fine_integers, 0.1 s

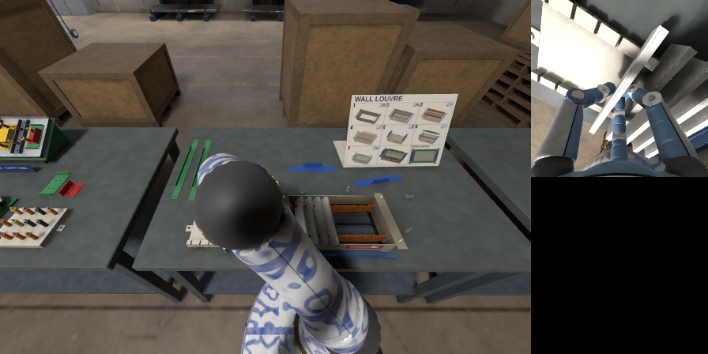R 373 282 889, 0 13 -99, 0 -99 -13, 5, tips 0 -15 147, 6 3 147, -9 5 147. Base. Head 0 49. Camera 18 151 1546, 66 0 -75, 0 -100 0
37299,28158,88881,-30121,69,-42,518,0,-1513,14722,597,347,14731,-851,474,14710,0,0,0,19,8506

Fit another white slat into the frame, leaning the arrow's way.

37303,28135,89166,-29599,69,-38,58,0,-1313,14622,405,235,14655,-471,245,14687,1,9,0,25,8504
